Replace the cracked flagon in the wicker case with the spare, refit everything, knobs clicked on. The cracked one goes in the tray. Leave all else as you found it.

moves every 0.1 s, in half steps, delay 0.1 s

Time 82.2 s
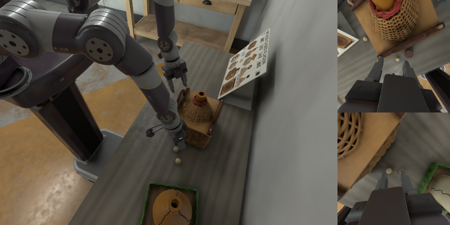C553 R519668333528596499538488408038e468552335 L515648392528596490414520452054e484526405

R497514483505524490500 L458536479485472495500
R496510486505518492500 L470528486488480496500
R498506489503514493500 L481520488489486497500
R498504494503510493500 L487516491492490498500
R497504495502510496500 L490516495492490498500
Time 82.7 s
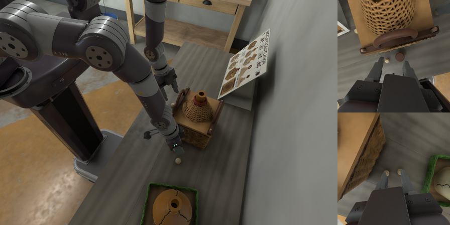C553 R519671330535593498521490403038e468555333 L508656388533593485426516435054e484533400

R498504494504510495500 L490516495492488498500
R498508489505516492500 L486528492489482497500
R498512485507522489500 L486542490485474498505
R497516483509524487500 L489552490482470497500
R497518481509526487500 L494554494482470497500
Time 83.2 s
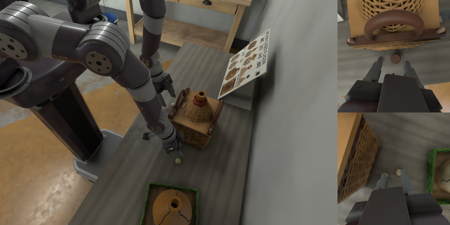C553 R519674327542591496505494400038e468558331 L506666386538591481440508421059e485544397

R497516481510526489500 L498552497483472496500
R497514483510524489500 L502546499483474496500
R496508490506516491500 L500530500489482497500
hold
hold
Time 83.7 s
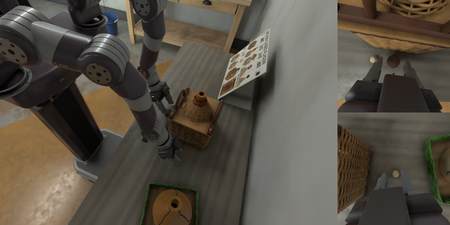C553 R519678323548588495488501401038e467562329 L506676385543588479455500410059e486556396

hold
L500498500
hold
hold
hold
hold
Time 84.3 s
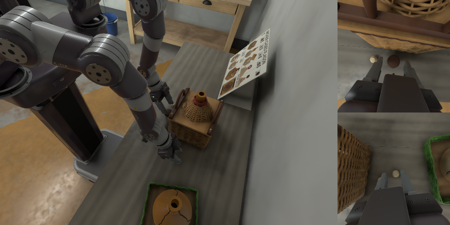C553 R519678323548588495488501401038e467562329 L506676385543588478455500411059e486556396

hold
L499498498
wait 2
L503512498
L507526493
L506532494
L501528497500502500500
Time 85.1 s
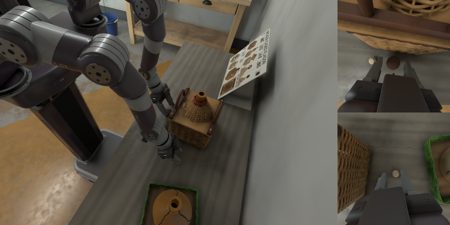C553 R519678323548588495488501401038e467561329 L508679384543588478455500411059e487561395

L498524501
L498522501
L497514499
hold
hold
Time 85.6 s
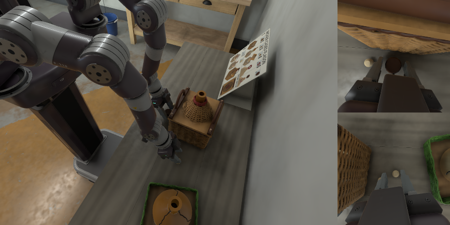C553 R519678323548588495488501401038e467561329 L508685384543588478454500411059e487566395

L498498501500500500460
L498498501500500500460
L498498501500500500460
L498498501500500500490
L498498501500500500490
L497498499500500500490
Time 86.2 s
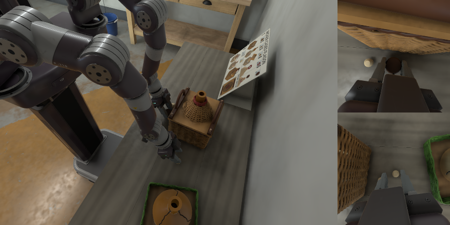C553 R519678323548588495488501401038e467561329 L508685384543588478455500411042e487566396

hold
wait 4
L498474501
L498446501
L500422500
L499404498
